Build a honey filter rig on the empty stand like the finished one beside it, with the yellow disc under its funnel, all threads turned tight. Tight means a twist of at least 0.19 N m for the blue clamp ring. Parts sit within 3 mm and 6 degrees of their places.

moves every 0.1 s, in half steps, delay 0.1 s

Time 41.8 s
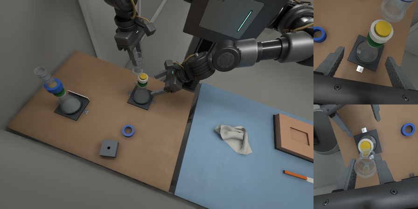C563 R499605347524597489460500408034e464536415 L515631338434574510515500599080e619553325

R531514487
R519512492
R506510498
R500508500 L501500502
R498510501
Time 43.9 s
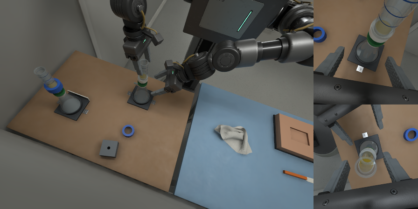C563 R504611345524597489460500408065e465539411 L515631338434574510515500599080e619553325

R500496500500500500517
R496478501e506484507
R490456503e510472514
R482436497499504498500
R478434481498512494500
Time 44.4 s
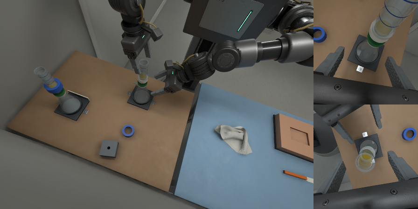C563 R503605345524597489460500408082e466536412 L515631338434574510515500599080e619553325

R470452442494530487500
R463474402488546481500
R456502378483558476500
R453522370479562477500
R456538379478558481500
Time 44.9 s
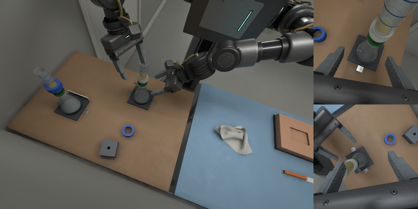C563 R495598326531591473433501426082e467537409 L516631338434574510515500599080e619553325

R461552390479552485500
R471576417482538489500
R478604440487528491500e478576483
R485624465491518497500e480572489
R492632479493510498500
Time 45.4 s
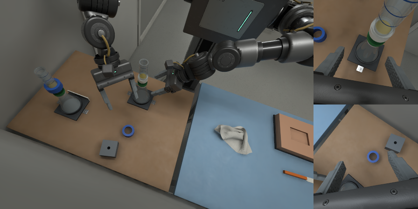C563 R487615305527583451412501452082e463553402 L516631338434574510515500599080e619553325

R498636492
R499636498498502499500
R500628500
R500616500
R502588499
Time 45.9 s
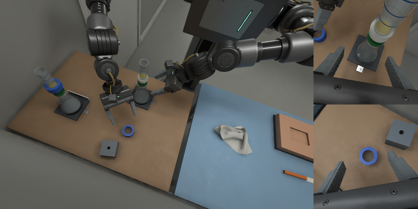C563 R486647303526582449411501455082e460571399 L515631338434574510515500599080e619553325

R502560501
R502530501
R501512502
hold
hold
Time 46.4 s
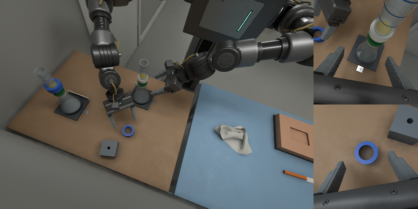C563 R486658303526582449411500455082e460579397 L515631338434574510515500599080e619553325

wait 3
R502498499
hold
hold
R507520488
R513542473
R518554468
R514546471
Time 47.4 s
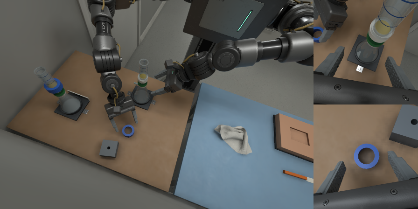C563 R488662300526582449411501455082e462581395 L515631338434574510515500599080e619553325

R509528483
R504512493501502502460
R501502498501502502460
R500500500500500500460
R500500500500500500460
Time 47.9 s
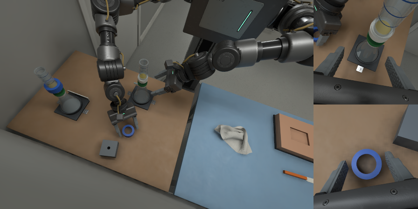C563 R490667296525582449410500456065e466585390 L515631338434574510515500599080e619553325

R500500500500500500460
R500500500500500500490
R500494500500500500490
R501470502500500500490
R500436500
R500398500e491434513
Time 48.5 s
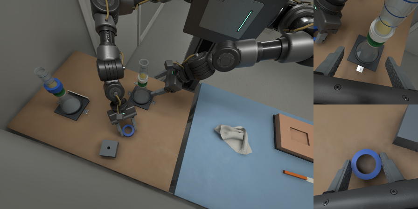C563 R490664296526582449410500456054e465582391 L515631338434574510515500599080e619553325

R500370500e497418511
R502356501e498414515
R503350503500498500500e503414516
R505352509500494500500e505418517
R506356519500488500500e507418523
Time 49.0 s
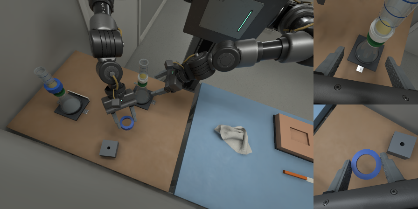C563 R490636297526582449411500455054e464567394 L515631338434574510515500599080e619553325

R514364540500474500500
R523372564500458500500
R533392592502440499500
R540412613502428499500
R542434623502422499500
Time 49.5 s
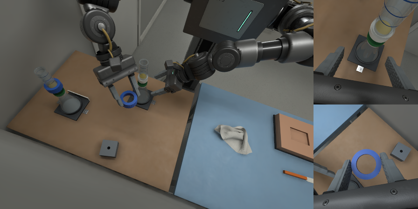C563 R494604308538582457425499434054e464549403 L515631338434574510515500599080e619553325

R542448627502420499500
R538468622502422499500
R535484613502428499500
R528506588502444499500
R517520558502464499500
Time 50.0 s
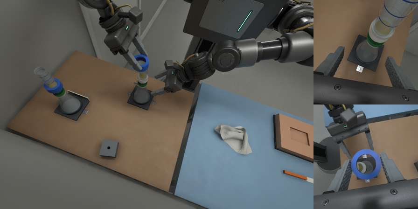C563 R504593339556582490482500402054e464537414 L515631338434574510515500599080e619553325

R508522527502482499500
hold
hold
hold
hold
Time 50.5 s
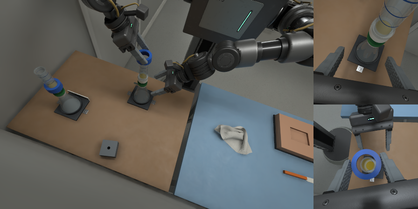C563 R505596344557582497494501400054e464538414 L515631338434574510515500599080e619553325

R501514502
R499530502
R499538502
R500534500e490514503
R502524501
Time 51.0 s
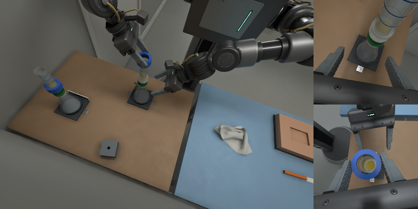C563 R505600345557582497494501400054e462540414 L515631338434574510515500599080e619553325

R502514501
R500510500
R500508500
R498506501
R500508500500500500500
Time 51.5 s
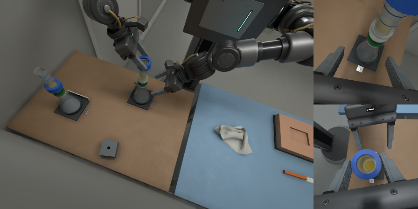C563 R505604345557582497494500400054e462542414 L516631338434574510515500599080e619553325

hold
hold
hold
R499498502
R498492501
R500494500
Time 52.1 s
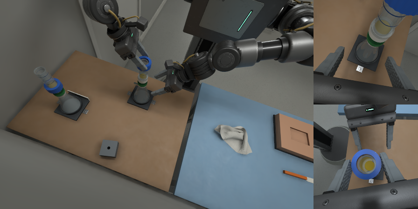C563 R505604345557582496494499400054e461542414 L516631338434574510515500599080e619553325

R502500499
R502506499
R500508500
R500508500
hold
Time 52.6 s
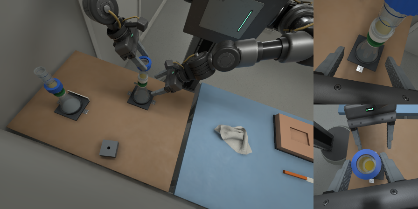C563 R505605345557582497494500400054e461542414 L515631338434574510515500599080e619553325

hold
hold
R500518500 L500472500501502504495
R500536500 L496448499503508510500
R498548501 L491444497505520524500
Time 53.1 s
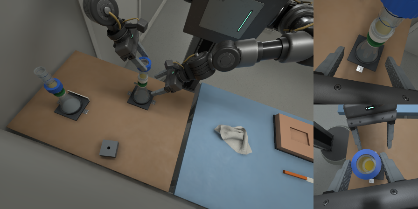C563 R505607345557582497494500400054e461544413 L515628338433573511516500599079e621551325

R500548500 L487464498511532536500
R500550500 L486490496516542547500
R502550499 L486508496522546554500
R500546500 L486524496527550555500
R500540500 L487530498530550554500
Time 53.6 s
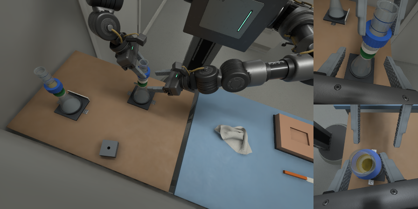C563 R505619345557582497494500400054e458550412 L512623337420545540545499590075e629574316

R498526501 L491534497533546549500
R498510501500500500528 L495536497533542542500
L498532499529534533500
L500524500521524523500
L500512500512512511500
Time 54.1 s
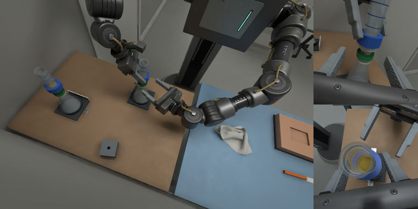C563 R505623345557582497494500400077e458552412 L510630336431505572572500569075e616608325

R502498501 L501504502
hold
R500496500 L500500500500500500500
R485480500
R473456502
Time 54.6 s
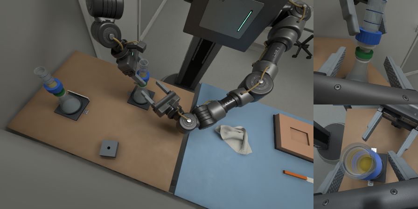C563 R505623345557582497494500400082e458552412 L511631336434500575575500566075e614610328

R471426502
R478406502499498504500
R492408502500494521500
R507422502502488541500e567398480
R516434499502484558500e591384469
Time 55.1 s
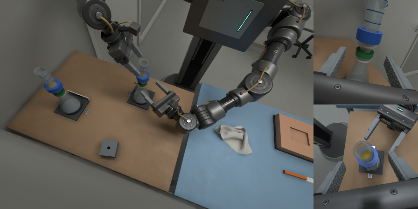C563 R499606345554584497495499400082e462542414 L510632336434500575575500566075e614610328

R520440498500482565500
R518450499499482561500
R512464499498486551500
R506492498498490536500
R502514499498494521500
